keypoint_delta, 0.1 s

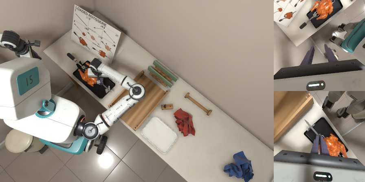R -164 1157 462, -1 100 0, -100 -1 -1, 7. L -496 938 481, 3 100 8, 37 7 -93, 46. Base. Camera 1286, 8 94 32, 100 -9 0

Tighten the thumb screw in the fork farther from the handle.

R500500500490500492509500512 L500500500 B500500500
